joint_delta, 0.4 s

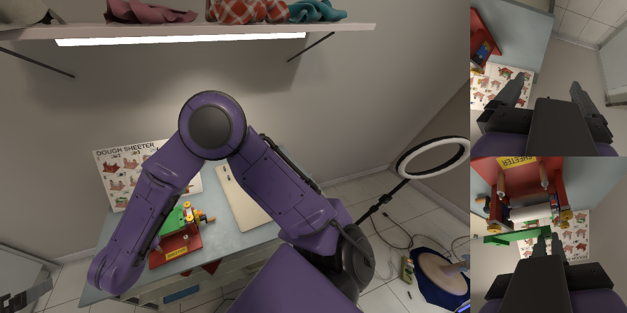R joints 134 -9 51 112 -75 -77 -22, 465 4 201, 66 -24 -71, 35 94 0, 15. L joints 159 27 -7 125 41 -2 97, 509 297 205, 54 -19 -82, 34 94 0, 94. Torso joints 794. Base. Head -42 42. Camera 112 -56 717, 55 -50 -67, -67 -74 0

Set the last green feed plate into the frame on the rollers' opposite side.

R378463481457429458574485 L500500501500500501500500 B500500500 E500500
